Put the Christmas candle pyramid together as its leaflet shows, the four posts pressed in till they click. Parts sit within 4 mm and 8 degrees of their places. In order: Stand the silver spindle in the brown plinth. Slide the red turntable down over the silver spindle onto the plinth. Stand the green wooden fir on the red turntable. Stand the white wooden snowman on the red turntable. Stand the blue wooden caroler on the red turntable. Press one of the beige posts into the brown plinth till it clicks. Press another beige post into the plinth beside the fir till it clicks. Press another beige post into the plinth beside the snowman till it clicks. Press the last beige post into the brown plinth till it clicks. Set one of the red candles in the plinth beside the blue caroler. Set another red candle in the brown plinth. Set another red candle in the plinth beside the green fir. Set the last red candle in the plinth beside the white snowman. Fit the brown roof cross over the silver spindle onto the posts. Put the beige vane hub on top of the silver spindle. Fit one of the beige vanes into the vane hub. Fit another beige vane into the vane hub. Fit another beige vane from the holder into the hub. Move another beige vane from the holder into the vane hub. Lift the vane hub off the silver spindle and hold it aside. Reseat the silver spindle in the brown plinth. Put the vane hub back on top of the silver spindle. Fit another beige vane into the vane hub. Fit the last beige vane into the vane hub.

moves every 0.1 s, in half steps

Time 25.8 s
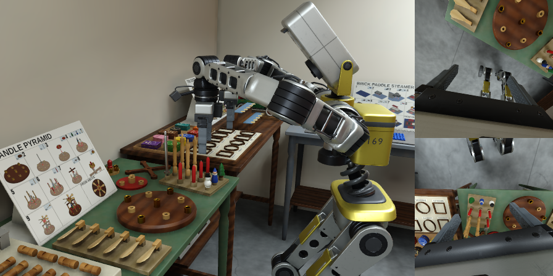C517 R525593595500600500488500401110e560548658 L503586508500600500512500599110e548542453

hold
B500500503
B500500512
B500500524
B500500536
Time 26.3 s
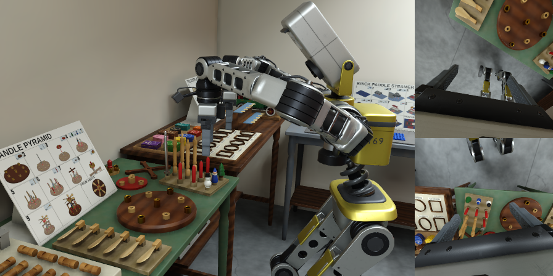C517 R523593591500600500493500400110e556548656 L505586502500600500507500600110e552542450

R500500497 L500500497 B500500546
B500500556
L501500498 B500500563
B500500569
L501500498 B500500573
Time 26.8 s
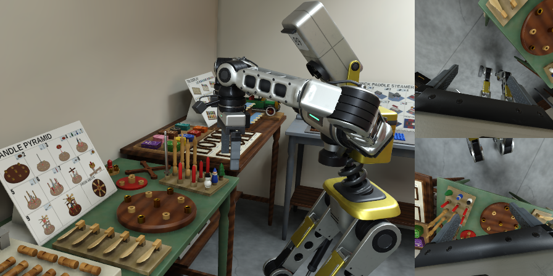C517 R517593567500600500517500401110e535548639 L520586477500600500483500599110e576542438

B500500575
B500500575
B500500574
B500500570
B500500564
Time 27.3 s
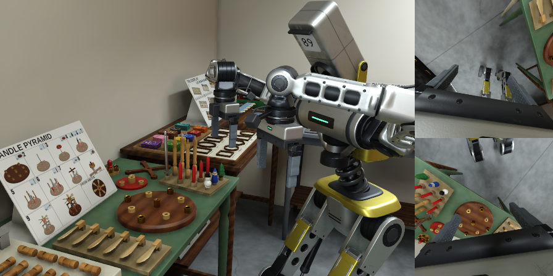C517 R517593539500600500544500410110e514548613 L546586453500600500456500590110e611543432

R500500500 B500500557
B500500549
L499500502 B500500538
B500500527
R499500502 B500500516
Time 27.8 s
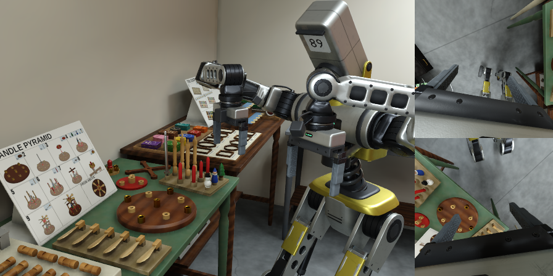C517 R520593524500600500557500418110e505548594 L562586443500600500443500582110e631543432

L499500502 B502500505
R499500502 B512500500
L497500500 B527500499
B541500500
B550500500
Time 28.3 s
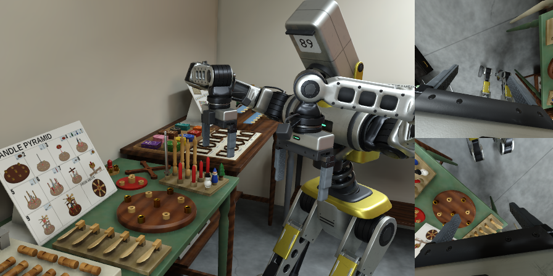C517 R509593516500600500557500418110e496548587 L551586435500600500443500582110e624542427

B555500500
B555500500
B550500500
B541500500
B528500500
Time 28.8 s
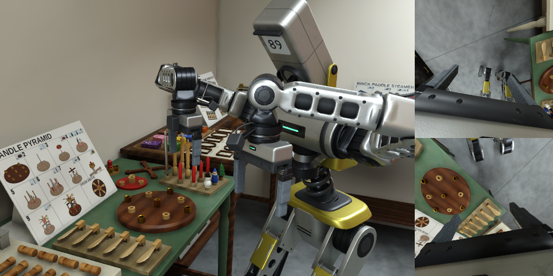C517 R487593500500600500557500418110e473548571 L528586420500600500443500582110e600542410

B512500500
B501500496
B498500487
B499500475
R497502500 L496502499 B500500464
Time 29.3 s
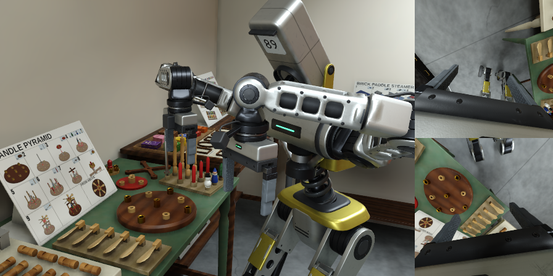C517 R485593504500600500554500416110e472548574 L523586421500600500446500584110e593542408

B500500455
R500500503 B501500447
L499500502 B501500439
R499500502 B500500432
B500500428
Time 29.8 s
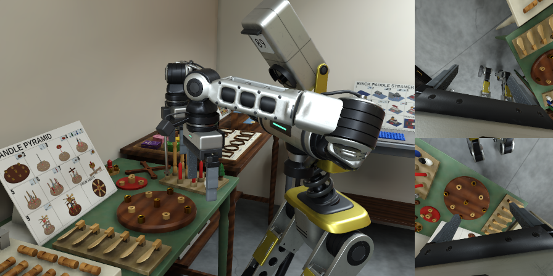C517 R482593528500600500532500405110e484548597 L498586439500600500468500595110e566542409

B500500425
L500500500 B500500423
B500500423
B500500426
B500500429
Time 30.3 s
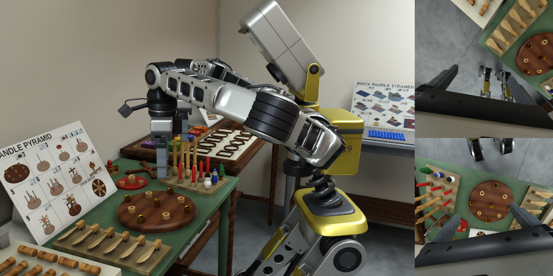C517 R485593555500600500506500400110e508548623 L478586465500600500494500600110e532542419

B500500434
B500500440
B500500448
B500500456
B500500466
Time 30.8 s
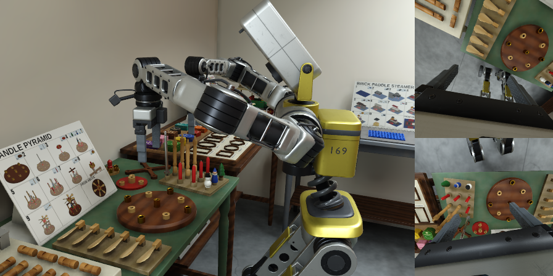C517 R494593577500600500482500402110e531548637 L466586491500600500517500598110e509542432

L501500498 B500500477
R500500497 B500500488
L500500497
R498500499 L500500497
hold
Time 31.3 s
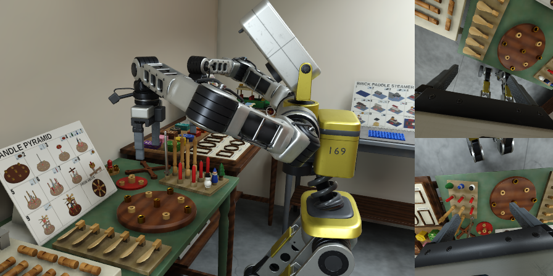C517 R495593579500600500479500402110e535548639 L465586494500600500521500598110e505542435

R500500500
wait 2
R496498505500504500497 L500498497500496500500
R490498510500510500489 L498496493500490500492
R481502521500518500500 L496498489500482500500
R474506531500526500479 L495500484500474500493
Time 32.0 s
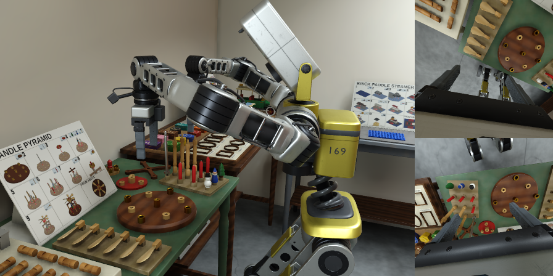C517 R493593582500600500472500404109e536548639 L464586493500600500513500599102e506543435

R469508537500532500500 L493500480500468500500
R465508539500534500490 L491500478500466500492
R464508540500534500500 L491500478500466500500
R464508540500534500489 L493500477500464500492
R464508540502536501500 L493502477500464500500
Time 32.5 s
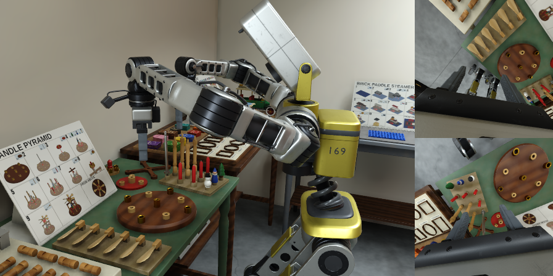C517 R484595593500600500443500418068e536551641 L462586487500600500480500598079e508544432

R464508540502536501490 L493502477500464500493e509496492
R465508539500536500500 L493500477500464500500
R465508539500536500490 L493500480500466500492
R464508540502534501500 L491502478500466500500
R464508540502534501490 L493500477500464500493
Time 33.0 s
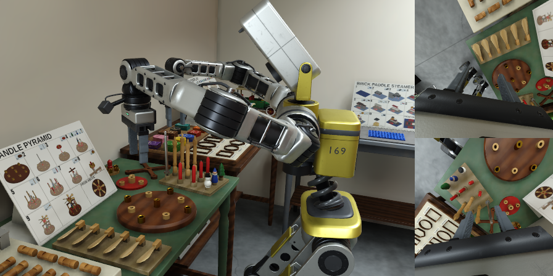C517 R474597604500600500418500442048e535552640 L460586480500600500448500586064e510544429

R465508539500534500500 L493500477500464500500
R468508536500532500495e492498491 L493500477500466500492
R473514529500526500500 L493500477498466499500
R479518521502520501500 L493500477500464500493
R487526513502512501500 L491500478500464500500
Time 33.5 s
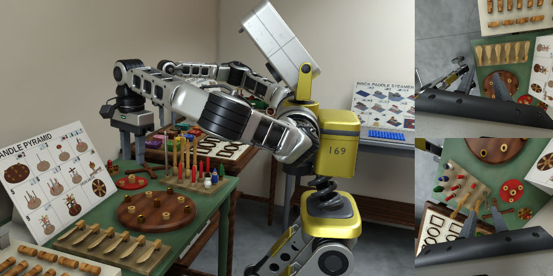C517 R466601613501600500406501467033e532553638 L458586474500600500422500563042e511545427

R495526506 L491500478500466500494e508496496
R499516502 L495500481499470502500
L497500485499476502500
L496500489500482500500
L496500492500488500500
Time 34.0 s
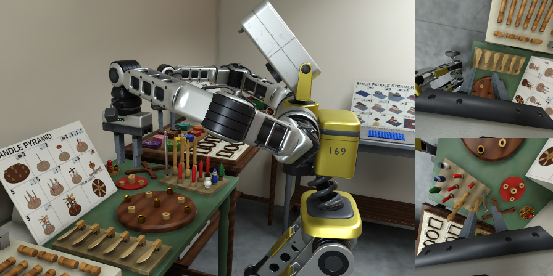C517 R465604613500600500405500468033e532555638 L456586469500600500409500540036e513544426

hold
hold
L500500500500500500500
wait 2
R500512500500502500500
R500526500
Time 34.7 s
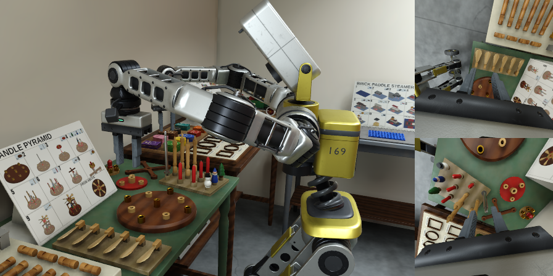C517 R465606613500600500405500469033e532555639 L456586469500600500408500538036e513545426

R500542500
R500552500
R500556500
R500552500
R500540500499500502500
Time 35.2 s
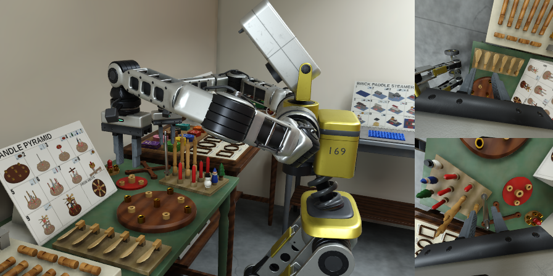C517 R465620613500600500405500469033e532561640 L456586469500600500408500538036e513545426

R500526500
R500512500
hold
hold
R500500500500500500467
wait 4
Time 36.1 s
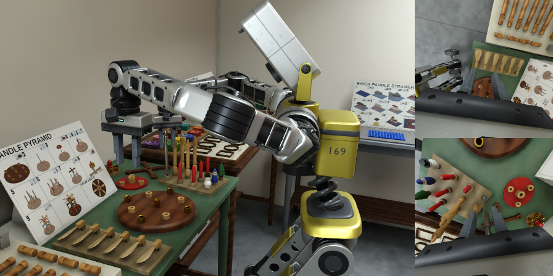C517 R465622613500600500405500469033e532563640 L456586469500600500408500538036e513545426

hold
hold
hold
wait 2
R500484500
R500464500
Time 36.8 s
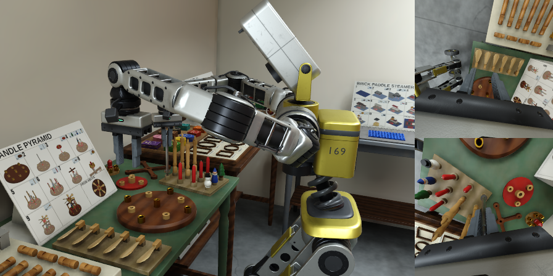C517 R465620613500600500405500469011e532562640 L456586469500600500408500538036e513545426

R499448494500504500500
R499444484500508500500
R499458469500514500500e494470485
R498478453500520500500e486476479
R499490436501528498500e478488473
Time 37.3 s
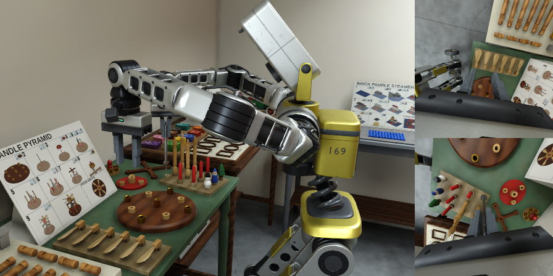C517 R464610605500600500402500482011e530556637 L456586469500600500408500538036e513544426

R497494425500534500500e473494469
R497494422500536500500e472490464
R498494420500536500500e472488461
R495494421500538500500e473486457
R496494419500538500500
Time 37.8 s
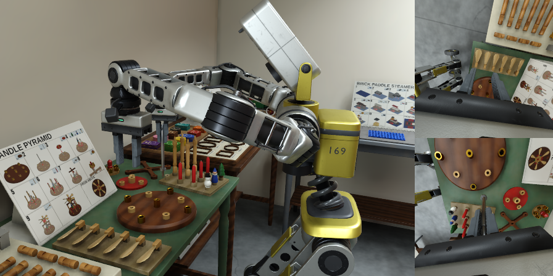C517 R464608583500600501402500518011e523553626 L456586469500600500408500538036e513544426

R497494422500536500500
R497494422500536500500
R497494422499536502500
R498494420499536502500
R497494422500536500500
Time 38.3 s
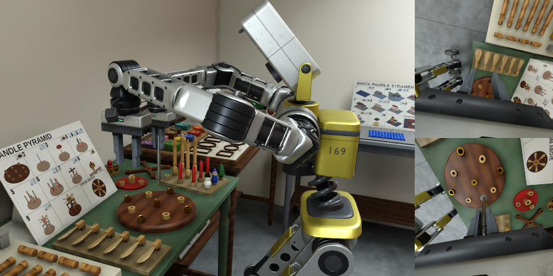C517 R463606561500600501414500550011e516550612 L456586469500600500408500538036e513544426

R496496426500534500500
R496502439500528500500
R500510454500520500500
R499520474500512500500
R499524489500506500500
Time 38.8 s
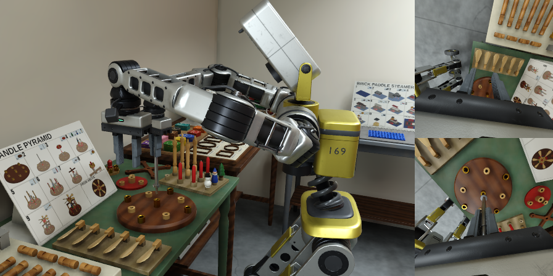C517 R462609548501600501426500567011e512551600 L456586469500600500408500538036e513544426

R500516497
hold
hold
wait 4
R501506498
R500512497
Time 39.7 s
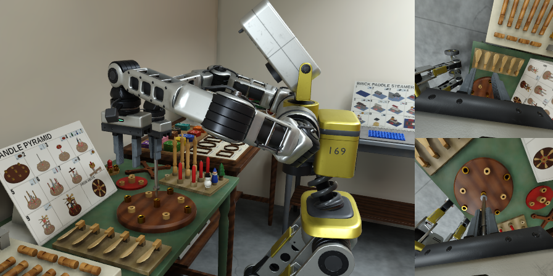C517 R462611548501600501426500567011e512552600 L456586469500600500408500538036e513545426

R500514497
R500514500
R500516500
R500518500
R500518500
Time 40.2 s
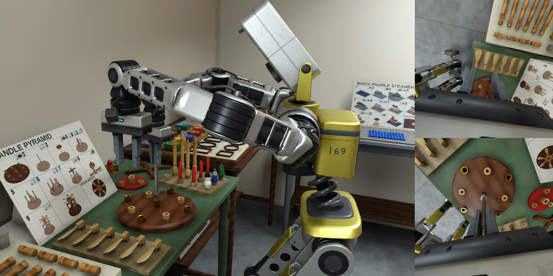C517 R462615548501600501426500567011e511554600 L456586469500600500408500538036e513545426

R500518500
R500518500
R500516500
hold
R500502500
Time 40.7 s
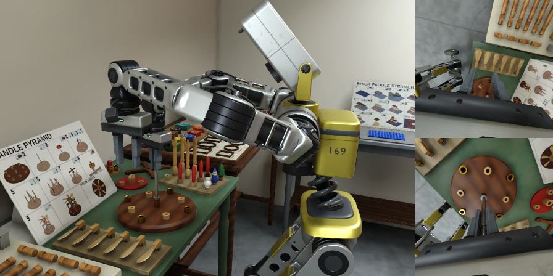C517 R462619548501600501426500567011e511556600 L456586469500600500408500538036e513545426

hold
hold
R500502500500500500514
hold
hold
hold
